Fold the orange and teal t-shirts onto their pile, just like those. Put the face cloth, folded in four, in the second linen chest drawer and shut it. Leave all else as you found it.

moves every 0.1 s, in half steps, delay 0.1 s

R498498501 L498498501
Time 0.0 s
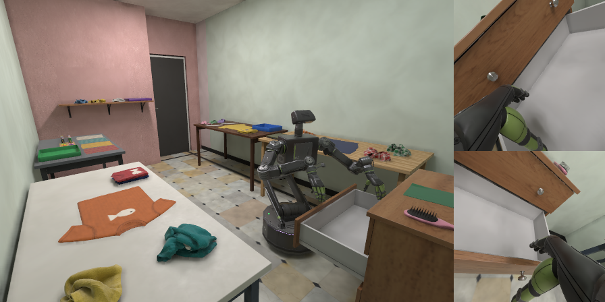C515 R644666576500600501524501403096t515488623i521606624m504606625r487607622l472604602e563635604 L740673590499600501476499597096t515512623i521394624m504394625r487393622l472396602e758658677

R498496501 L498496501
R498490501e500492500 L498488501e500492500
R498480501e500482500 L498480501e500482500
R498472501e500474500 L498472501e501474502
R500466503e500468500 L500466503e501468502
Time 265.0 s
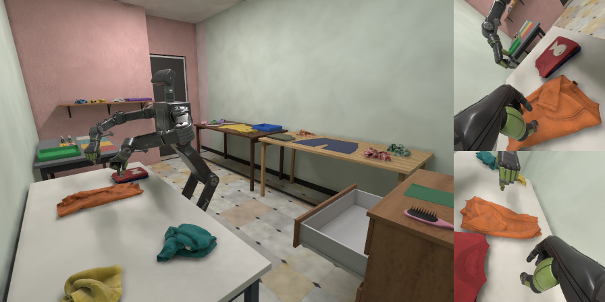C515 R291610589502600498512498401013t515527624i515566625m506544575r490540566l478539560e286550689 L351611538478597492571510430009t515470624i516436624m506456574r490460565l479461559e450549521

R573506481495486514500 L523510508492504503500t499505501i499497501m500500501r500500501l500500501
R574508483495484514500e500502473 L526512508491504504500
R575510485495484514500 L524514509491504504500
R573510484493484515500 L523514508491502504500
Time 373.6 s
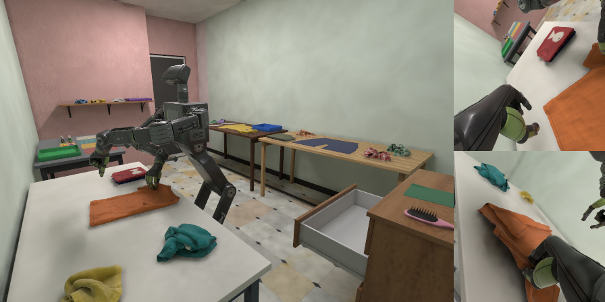C515 R392639558496597476483476405000t515538623i521549625m503545624r487547622l472549610e334582633 L342598510480597484560499420017t515476624i515431625m507457574r490459566l478460559e435540474

hold
L503498500
hold
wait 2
L483518507498500504500e483506507
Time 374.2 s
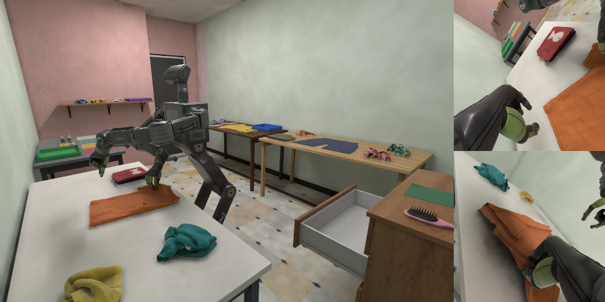C515 R392639558496597476483476405000t515538623i521549625m503545624r487547622l472549610e334582633 L342598510480597484560499420017t515476624i515431625m507457574r490459566l478460559e435540474

L465540513496502505500e467518516
L455554520495504506500e458530523
L452556523491502509500e457530526
L454564521490502510500e455536530
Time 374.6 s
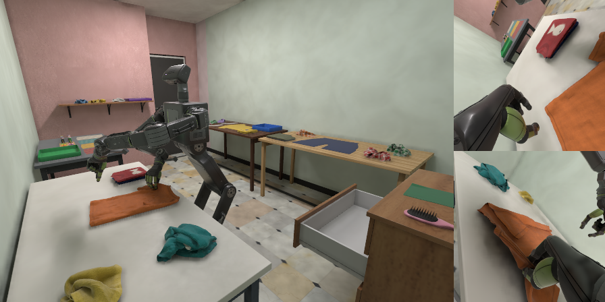C515 R392639558496597476483476405000t515538623i521549625m503545624r487547622l472549610e334582633 L334607513476595482559499419017t515476624i515431625m507457574r490459566l478460559e429543477

L455564520493504510500e459540532
L463562517493504510500
L469564515491504509500
L475562513493502508500
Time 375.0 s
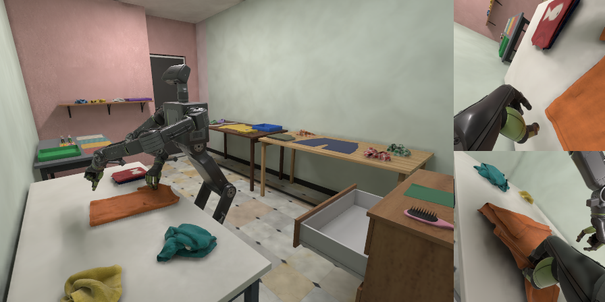C515 R392639558496597476483476405000t515538623i521549625m503545624r487547622l472549610e334582633 L325621516469592476557498418017t515476624i515431625m507456574r490459566l478460559e420551484

L481556511495502506500
L486548508496502505500
L489544508496502505500
L494536505
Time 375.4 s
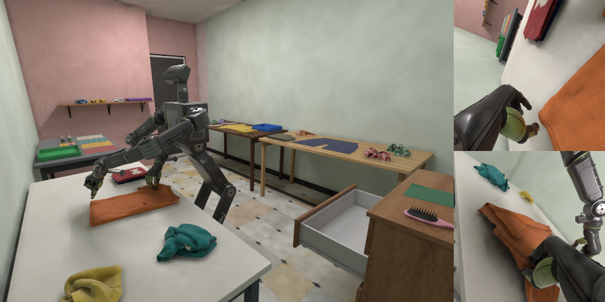C515 R392639558496597476483476405000t515538623i521549625m503545624r487547622l472549610e334582633 L320633518465590474556497417017t515476624i515431625m507457574r490459566l478460559e416560490

L498530504497500502500
L501516502
hold
hold
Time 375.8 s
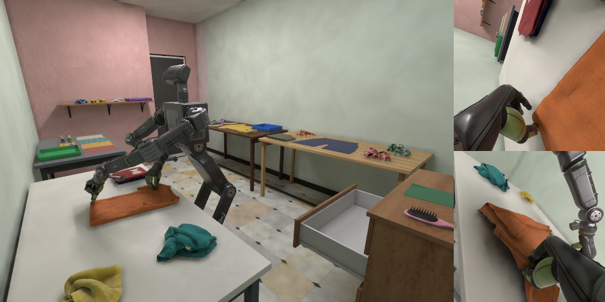C515 R392639558496597476483476405000t515538623i521549625m503545624r487547622l472549610e334582633 L319639519464589472556497417017t515476624i515431625m507456574r490459566l478460559e415564493

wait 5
L501502502
L500512500
L498520501
L497522502
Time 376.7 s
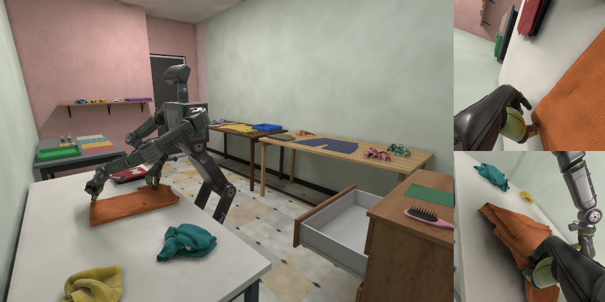C515 R392639558496597476483476405000t515538623i521549625m503545624r487547622l472549610e334582633 L319641519464589472556497417017t515476624i515431625m507457574r490459566l478460559e415565494

L497516502
L501510502
L504508499i500498501
Li500497501
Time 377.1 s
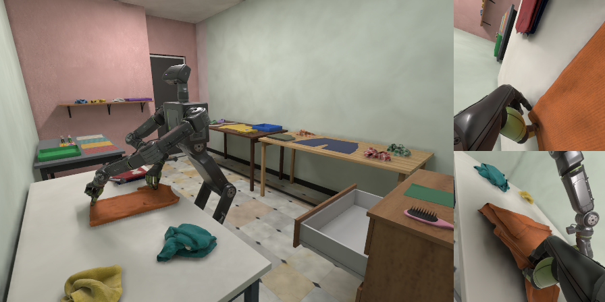C515 R392639558496597476483476405000t515538623i521549625m503545624r487547622l472549610e334582633 L318643519464589473556497417016t515476624i515433624m507457574r490459566l478460559e414568496

L504506499
Li500496501
hold
L504504499i500495502
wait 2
Li500494501
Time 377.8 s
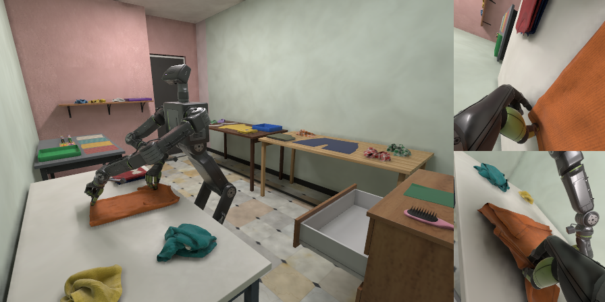C515 R392639558496597476483476405000t515538623i521549625m503545624r487547622l472549610e334582633 L318643519464589473556497417016t515476624i515432626m507457574r490459566l478460559e414568496

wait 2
Lt500495500i500505500
hold
Li500506500
L503504498t500496500i501507499
Lt500496500i501507499
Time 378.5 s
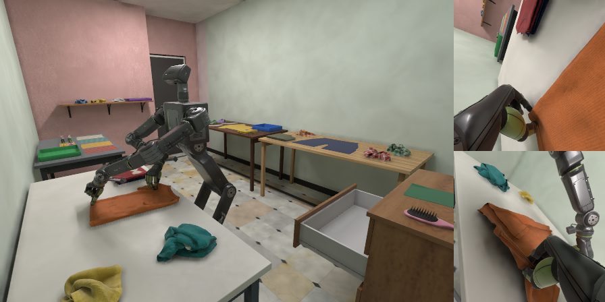C515 R392639558496597476483476405000t515538623i521549625m503545624r487547622l472549610e334582633 L318643520463589473556498417011t515472624i515435626m507457574r490459566l478460559e414568496

Lt500496500i501507499
L505506496t500496500i501506500
Lt500496500i501506500
Lt500496500i501506500
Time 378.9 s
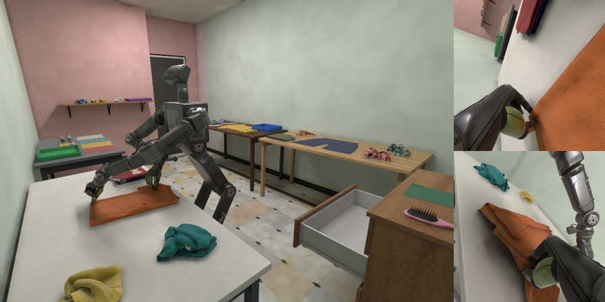C515 R392639558496597476483476405000t515538623i521549625m503545624r487547622l472549610e334582633 L318643520463589473556498417004t515467624i516440626m507457574r490459566l478460559e414568496

L506506495499500498500t500496500i501508499
Lt500495500i501509498
Lt500495500i501509498
Lt500495500i501507498
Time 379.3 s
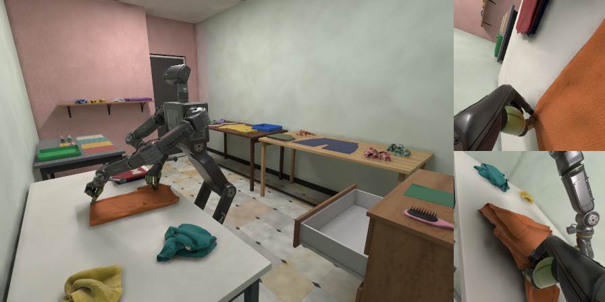C515 R392639558496597476483476405000t515538623i521549625m503545624r487547622l472549610e334582633 L318643520463589473556498417000t515463625i516445626m507457574r490459566l478460559e414568496

Lt500494500
Lt500492499
Lt501490497i502510497
Lt503476489i505526489m500500497r500500498l501500498
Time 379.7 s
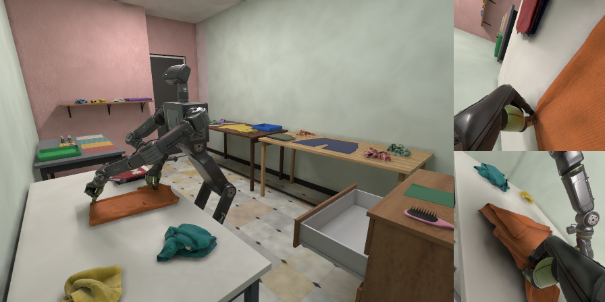C515 R392639558496597476483476405000t515538623i521549625m503545624r487547622l472549610e334582633 L318643520463589473556498417000t514461626i516446626m507457574r490459566l478460559e414568496

Lt505463480i508538478r500500497
Lt506459477i509540475m500500497l501500497
Lm500500497r500500497
Lm500500497r500500497l500500498
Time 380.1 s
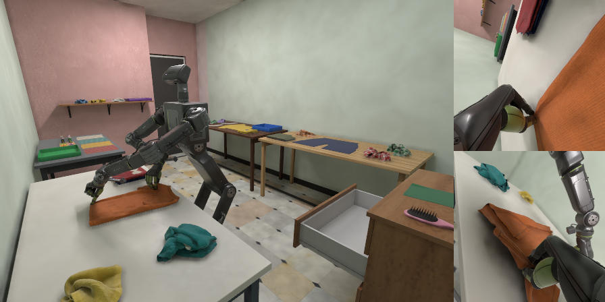C515 R392639558496597476483476405000t515538623i521549625m503545624r487547622l472549610e334582633 L318643519463589473556497417000t515461625i516448626m507456571r490460563l479460556e414568496

Lm500500497r500500497l500500498
Lm500500497r500500497l500500498
Lm500500497l500499498
Lm500500497r500499497l500499498
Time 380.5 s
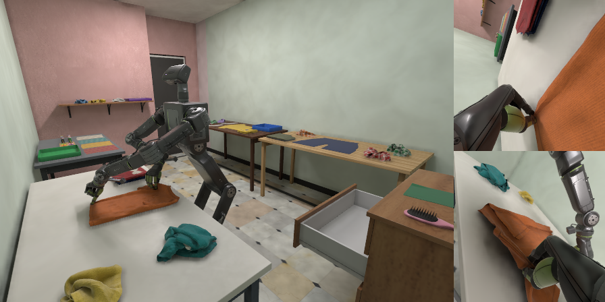C515 R392639558496597476483476405000t515538623i521549625m503545624r487547622l472549610e334582633 L318643519463589473556497417000t515461625i516448626m507456567r490460560l479460554e414568496

Lm500500497l500499498
Lm500499498
Lm500499498r499499499l500499499
Lm500499499
Lr500499499
Lr500498499
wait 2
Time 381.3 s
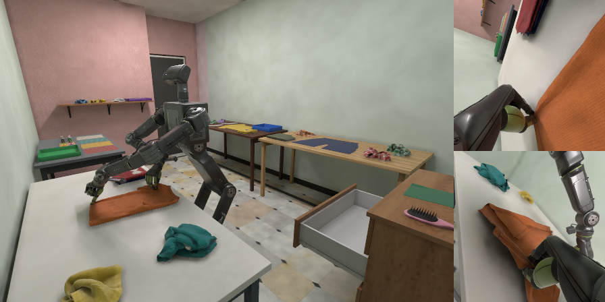C515 R392639558496597476483476405000t515538623i521549625m503545624r487547622l472549610e334582633 L318643519463589473556497417000t515461625i516448626m507455563r490457556l478458551e414568496

R503494500501494504500 L506502498500502500500
R503490500501488509500 L506496495501502502500
R504488499501482512500 L506492495503502500500
R506488498499482513500e487480482 L505486496504502502500t505462480i508537478
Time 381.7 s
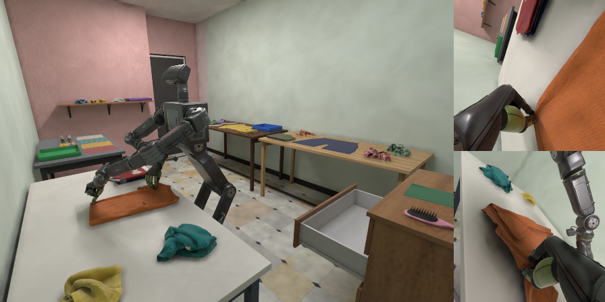C515 R392638558493597476489476404000t515538623i521549625m503545624r487547622l472549610e333581632 L318643519463589474555498416000t515460625i516448626m507455563r490457556l478458551e415568496

R507488500499480513500 L506484498t504470486i506530485m500499499r500500499l500500499
R507488500502480513500 L508484497502502503500t502477491i504522490l500499499
R506488498503478515500 L508482497502502503500t502479492i504521491m500500499
R506488498502478516500 L506484495504502502500
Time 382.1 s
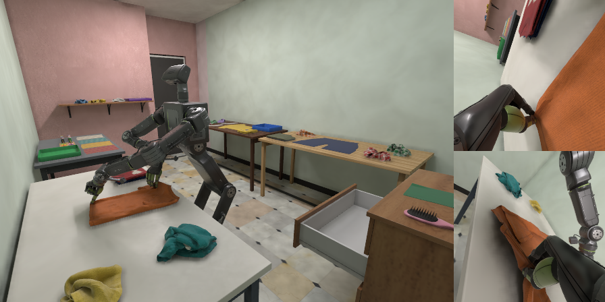C515 R393636558487596475506476403000t515538623i521549625m503545624r487547622l472549610e331577628 L319640518461589476554501416000t515461625i517447626m507454562r490457555l478458550e417568494

R506488498501478514500 L506484495505504504500l500501500
R508488497501476514500 L508486494504504505500m500500501r500500501
R508488497502474516500e489470471 L508484494504502505500
R508490497501474519500 L508486494504502502500
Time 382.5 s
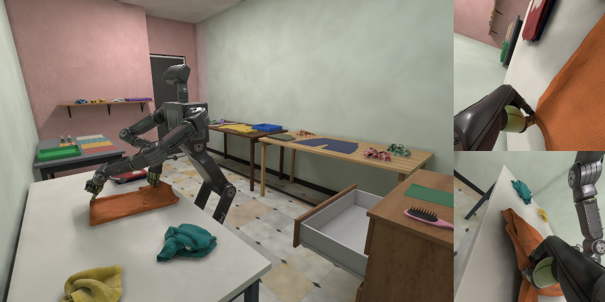C515 R394634557481594473526478406000t515538623i521549625m503545624r487547622l472549610e329572624 L320637517458588480552505415000t515461625i516447626m507455562r490457555l478458550e419568491

R508492497501474519500e493480480 L508488494504504502500
R508492497503472518500e499486488 L510488493504504505500
R509492496504472519500 L510490490506504505500
R511492495507474520500 L510492490506504505500
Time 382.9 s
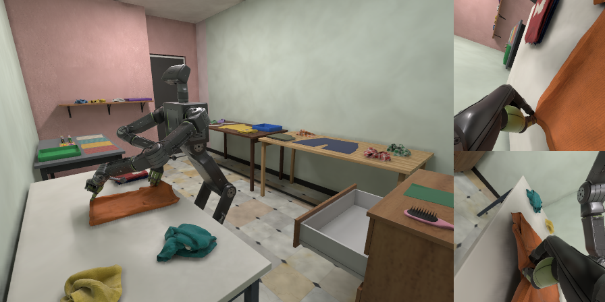C515 R395632556474592470547485413000t515538623i521549625m503545624r487547622l472549610e328568620 L321635515455588483549509414000t515461625i516447626m507455563r490457556l477458550e422569490

R512492493509474523500 L512494489506504505500
R513492491509474523500 L512492486508506507500
R515494489509474523500 L514492485509506506500
R513494491509474523500 L514492485508506504500
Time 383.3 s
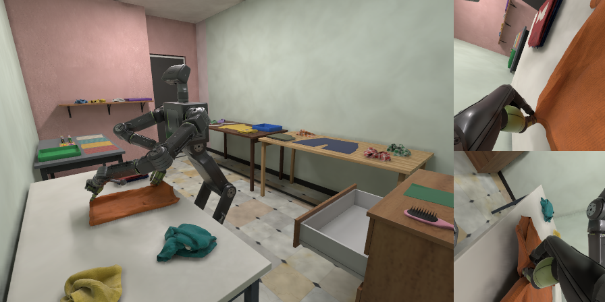C515 R396631554466589469563497422000t515538623i521549625m503545624r487547622l472549610e328562609 L323634513452587489546515413000t515461625i516447626m507455563r490457556l477458550e426572489

R512494489509472523500e515466447 L515494484506504505500
R513496488509472523500e515478457 L515494484508504507500
R515496489509472523500e516486464 L514496485508506507500
R513496491508474521500e518492470 L514494485506506505500
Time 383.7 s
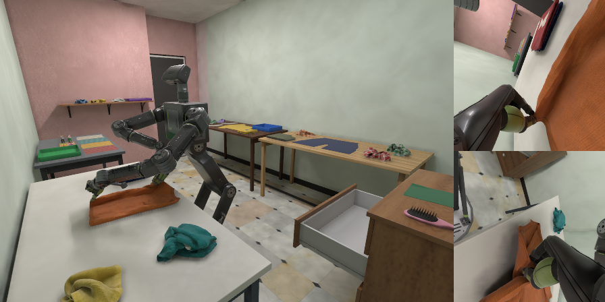C515 R399630551456584467578516439000t515538623i521549625m503545624r487547622l472549610e331555597 L326633509447585497542523412000t515461625i516447626m507455563r490457556l478458550e431575488

R513496491508474521500e516492471 L514496485506506505500
R513498491508474521500e519492469 L514496485506504505500
R510498490511474522500e517494473 L512498486508504507500
R509500491514474519500e515494477 L512498486508504507500
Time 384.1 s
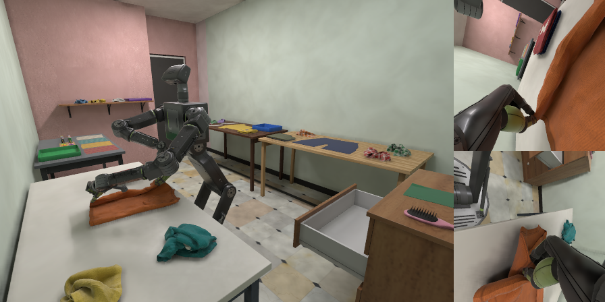C515 R401630549450578462584533457000t515538623i521549625m503545624r487547622l472549610e335554590 L329632506444583503537529412000t515461625i516447626m507455563r490457556l478458550e433578488

R510500493515476517500e518496477 L512502489506506505500
R510500493515476517500e518496477 L512504489505506504500
R509502491515476517500e516496478 L509502491506504505500
R508504494515476517500e519506481 L509504491506504505500
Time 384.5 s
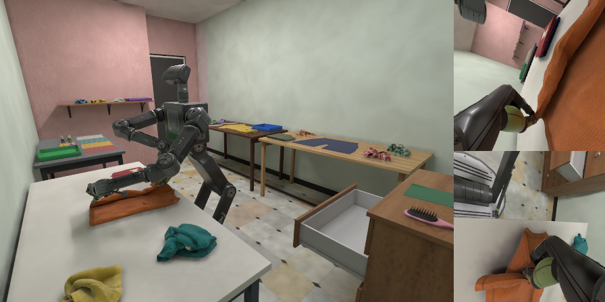C515 R403630546447576461585548477000t515538623i521549625m503545624r487547622l472549610e339553585 L331633503441580510533535412000t515461625i516447626m507455563r490457556l478458550e434580489

R508502494512478516500e518510484 L509506489505504504500
R508504494513480515500e517512485 L509508489504504502500
R506504495512480513500e518512487 L507508490505504504500
R508504497512480513500e516518491 L509508491505504504500
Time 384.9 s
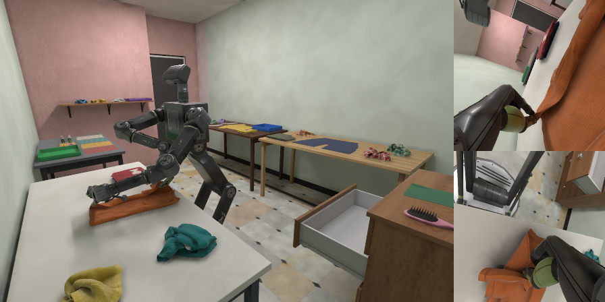C515 R404631544445573460581559496000t515538623i521549625m503545624r487547622l472549610e343555581 L333635500439578515529539413000t515461625i516447626m507455563r490457556l478458550e434581491

R506504495511482515500e517524493 L507508492505504504500
R505506496509482513500e518526494 L507508492
R505506496511482512500e516524495 L506506495502502503500
R506504498511484512500e515524497 L507506492504504505500
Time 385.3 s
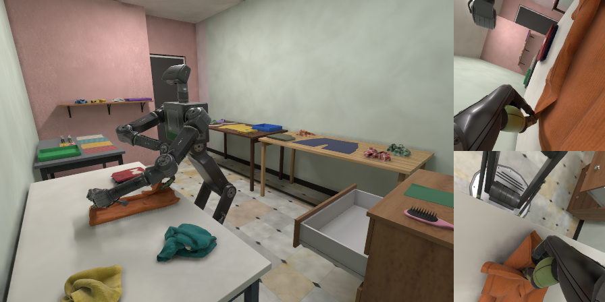C515 R405633543444571458574566512000t515539623i521549625m503545624r487547622l472549610e347559579 L334637498437575519526543414000t515461625i516447626m507455563r490457556l478458550e431582493

R506504498508486511500e516526498 L505508494505504504500
R503504498507488510500e514528502 L505506496504502502500
R502502499505492506500 L504502499
hold
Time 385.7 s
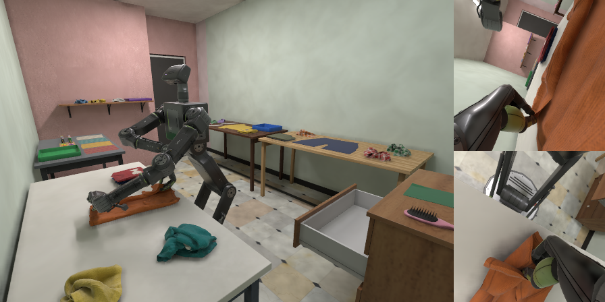C515 R406634542443570457567570524000t515539623i521549625m503545625r487547622l472549610e350565579 L335639496436573523523547415000t515461625i516447626m507455563r490457556l478458550e427582495

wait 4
L501498504
hold
hold
L501496504
hold
